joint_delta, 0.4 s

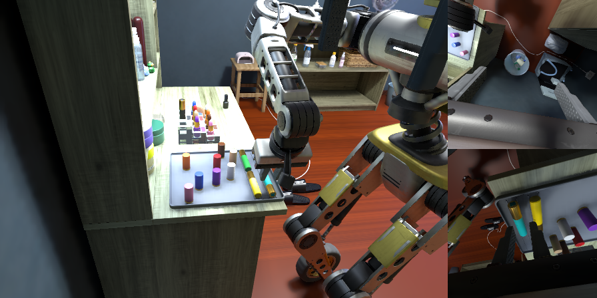R joints 96 -2 -115 85 -79 91 4, 379 -20 57, -8 -42 -90, 98 -18 0, 24. L joints 134 37 -107 73 -60 110 -144, 460 241 407, 0 0 -100, 0 100 0, 110. Torso joints 333. Base. Camera 680 458 469, -30 -79 -53, -94 33 5

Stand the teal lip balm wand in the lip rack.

R488459496459511523499500 B500500500
